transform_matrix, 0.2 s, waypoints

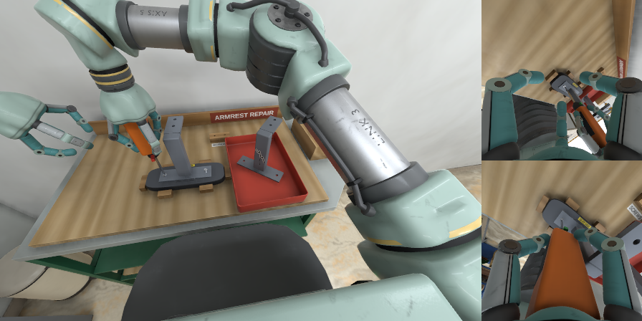R 437 170 1032, 0 2 -100, 12 -99 -2, 41, tips 0 -28 145, 31 12 146, -20 14 145. L 480 344 1027, 20 -43 -88, 96 -10 27, 62, tips 0 39 141, 33 -20 141, -34 -20 141. Base. Head -8 48. Camera 102 -8 1317, 66 -10 -74, -15 -99 0
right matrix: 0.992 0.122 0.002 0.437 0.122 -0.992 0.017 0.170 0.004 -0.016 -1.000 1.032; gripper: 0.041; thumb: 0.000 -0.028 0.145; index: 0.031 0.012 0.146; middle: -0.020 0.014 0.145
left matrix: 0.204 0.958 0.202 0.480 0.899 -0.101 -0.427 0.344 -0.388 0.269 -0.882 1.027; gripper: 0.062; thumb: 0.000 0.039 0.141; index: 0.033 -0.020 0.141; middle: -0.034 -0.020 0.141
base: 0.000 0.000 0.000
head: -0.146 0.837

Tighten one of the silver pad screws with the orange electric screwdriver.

right matrix: 0.992 0.129 0.001 0.438 0.129 -0.991 0.016 0.169 0.003 -0.016 -1.000 1.029; gripper: 0.026; thumb: 0.000 0.001 0.131; index: -0.012 -0.006 0.120; middle: 0.014 -0.007 0.119
left thumb: 0.000 0.038 0.141; index: 0.033 -0.019 0.140
